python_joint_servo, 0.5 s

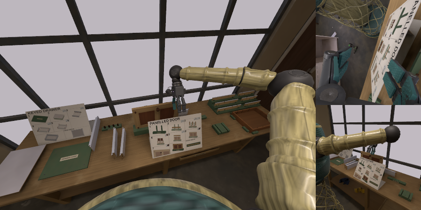R joints 105 43 74 104 123 102 -39, 627 -185 1198, -50 -7 -86, 85 13 -51, 80. Torso joints 813. Base. Head -5 41. Camera 134 -7 1670, 75 -6 -66, -8 -100 0
arm.servo_j([1.835, 0.756, 1.292, 1.808, 2.144, 1.782, -0.687])
arm.gripper.move(0.080)
torso.move(0.813)
base.move(0.000, 0.000, 0.000)
head.move(-0.079, 0.714)

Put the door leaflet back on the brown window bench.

finish()
